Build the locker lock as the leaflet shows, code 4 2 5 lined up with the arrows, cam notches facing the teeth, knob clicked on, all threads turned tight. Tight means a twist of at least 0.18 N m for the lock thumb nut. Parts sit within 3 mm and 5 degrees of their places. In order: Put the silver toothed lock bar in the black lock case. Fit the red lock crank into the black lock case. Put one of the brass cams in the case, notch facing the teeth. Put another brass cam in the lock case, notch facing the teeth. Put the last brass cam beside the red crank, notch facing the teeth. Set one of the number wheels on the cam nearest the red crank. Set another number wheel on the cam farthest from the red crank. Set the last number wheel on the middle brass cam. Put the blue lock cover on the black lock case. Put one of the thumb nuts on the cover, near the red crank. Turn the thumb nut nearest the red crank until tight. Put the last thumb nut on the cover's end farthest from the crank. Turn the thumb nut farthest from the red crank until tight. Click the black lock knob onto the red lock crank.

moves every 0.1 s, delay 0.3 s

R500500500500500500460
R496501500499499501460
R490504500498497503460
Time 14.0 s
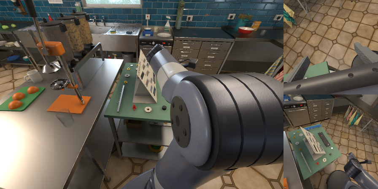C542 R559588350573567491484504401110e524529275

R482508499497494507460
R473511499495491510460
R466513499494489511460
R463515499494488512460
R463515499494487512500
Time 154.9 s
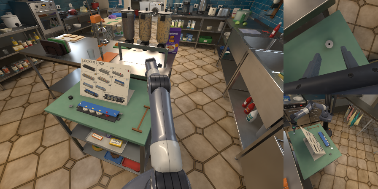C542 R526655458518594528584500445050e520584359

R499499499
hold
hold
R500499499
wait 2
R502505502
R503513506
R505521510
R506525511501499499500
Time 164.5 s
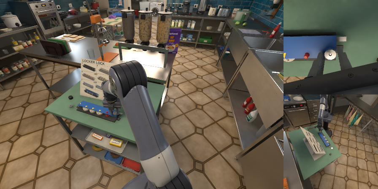C542 R456663384500600500600500493033e492553328

R502499500500504500500
R502500500500522499495
R502500500500541499500
R502500500500550500500
R503500500500552499500
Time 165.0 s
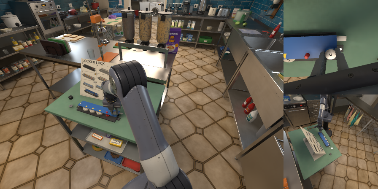C542 R456663385500600500599500486025e492553328

R503500500500553499500
R503500500500552500500
R503500499500552500500
R503500499499552499500
R503500499499553499500
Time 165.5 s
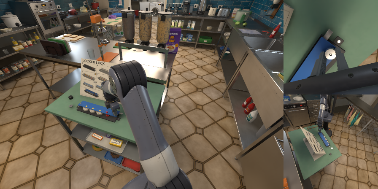C542 R456663385500600500548500412025e492553328

R503500499500552500500
R503500499500552500500
R503500498499551500500
R503500498499552500500
R503500498499553500500
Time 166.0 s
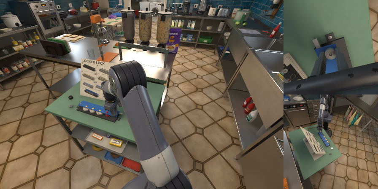C542 R456663385500600500462500407025e492553328

R503500498499552500500
R503500498499553500500
R503500498499552500500
R502500498499553500500
R502500498499553500500
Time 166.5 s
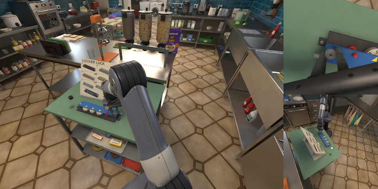C542 R456663385500600500401500488025e492553328

R502500498500552500500
R502500498500552500500
R502500498499553500500
R501500498500552500500
R501500499500552500500
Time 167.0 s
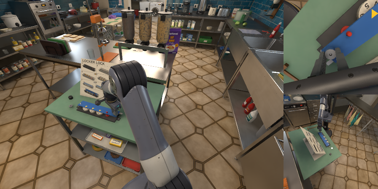C542 R456664385500600500436500576025e492553328

R501500499500552501500
R501500499500552500500
R501500499500552500500
R501500499500548500500
R501500499500530500500
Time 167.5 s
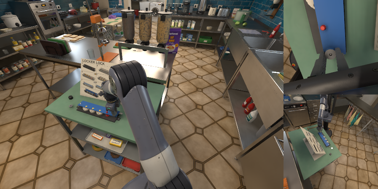C542 R456664385500600500528500596025e492553328

R502500500500511500500
hold
hold
R501500500500500500510
R501500500500500500509
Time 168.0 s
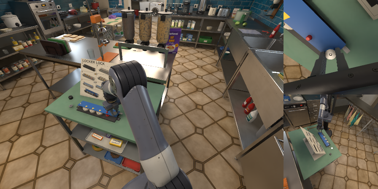C542 R456664385500600500575500566025e492553328

hold
R501499499
R501499499500496500500
R501499499500478500500
R501499500500459501500
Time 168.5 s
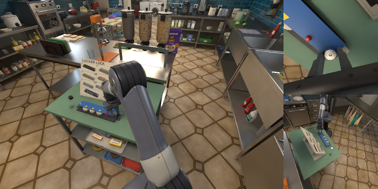C542 R456664385500600500575500566034e492554329

R501499500500450501500
R501499499500448500500
R501499499500447500500
R501499499500449500500
R501499500500448500500
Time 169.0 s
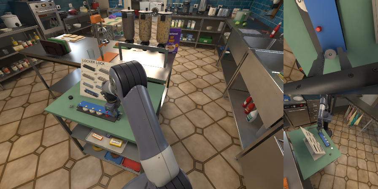C542 R456664385500600500522500597034e492553329

R500499499500447500500
R501499499500448501500
R501499499500448501500
R501499500500449500500
R501500500501449500500
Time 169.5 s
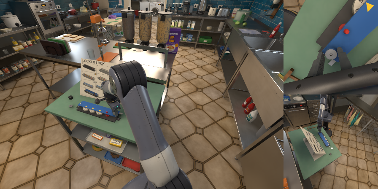C542 R456664384500600499431501572034e492554329

R501500499500448500500
R501499499500448500500
R501499500500449500500
R501499500500449500500
R501499499500449500500
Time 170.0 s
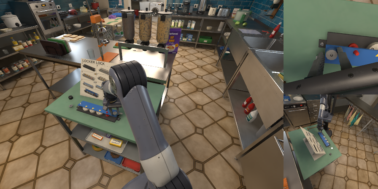C542 R456664384500600499401500483034e492554329

R501499499500449500500
R501499499500448500500
R500499500500447500500
R500499500500447501500
R501499499500448501500
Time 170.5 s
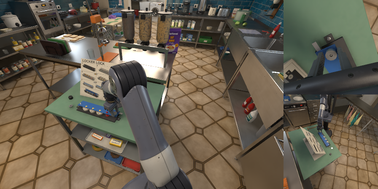C542 R456664385501600500450500414034e492554329

R502499499501449500500
R501499499501448500500
R500499499500448500500
R501499500500448500500
R501500500500449500500
